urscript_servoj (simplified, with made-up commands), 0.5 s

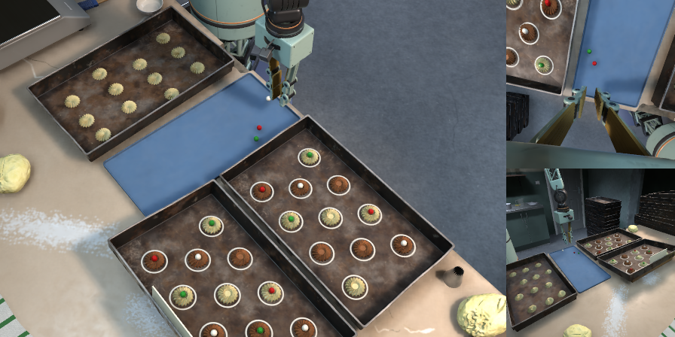R joints 61 37 132 1 10 55, 311 -494 956, 1 -2 -100, -89 46 -2, 23. Torso joints 222. Base. Camera 534 -1454 2111, -16 52 -84, 95 31 1
servoj([1.0564, 0.6384, 2.3005, 0.0250, 0.1819, 0.9625])
rq_move(222)
set_torso([0.222])
set_base([0.000, 0.000, 0.0000])

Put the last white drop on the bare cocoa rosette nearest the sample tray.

servoj([1.0944, 0.6670, 2.3967, 0.0260, 0.0736, 1.0102])
set_base([0.000, 0.000, 0.0001])
